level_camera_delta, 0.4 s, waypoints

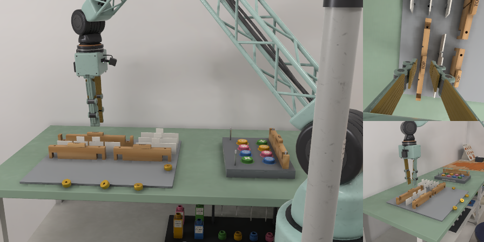R -306 411 1397, 2 100 0, -8 0 -100, 36. Base. Camera 530, 0 29 96, 100 0 0

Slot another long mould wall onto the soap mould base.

R491519502501499503500 B500500500
